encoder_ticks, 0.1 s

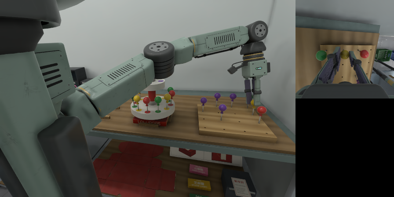R joints 36 108 102 37 55 95 -158, 572 -585 93, -22 -12 -97, -97 11 21, 24. Torso joints 606. Base. Camera 6 -255 335, 92 14 -38, 12 -99 -6
2454,3282,3212,2470,2672,3126,248,24,606,0,0,2048

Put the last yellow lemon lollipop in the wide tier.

2460,3286,3211,2457,2671,3135,251,20,606,0,0,2048
